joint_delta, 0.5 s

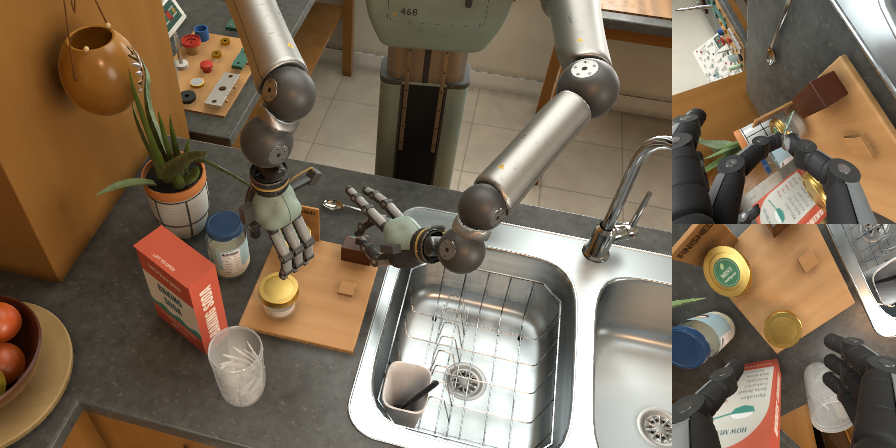R joints 113 20 -125 62 -76 30 78, 672 -243 188, 2 -1 -100, 63 77 0, 84, tips 0 -52 145, 23 49 147, 0 50 147, -23 49 147. L joints 87 8 -111 53 -38 65 13, 561 -102 108, -47 -72 -51, 59 17 -79, 0, tips 0 8 144, 23 -84 142, 0 -6 147, -23 -92 138. Torso joints 806. Base. Camera 1390 -50 1062, -67 -8 -74, -13 99 0

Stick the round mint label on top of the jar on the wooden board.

R503497497497496506497501t500500500i500500500m500501500r500500500 L501500500500500500500500t500497498i500497499m500504498r500499499 B500500500
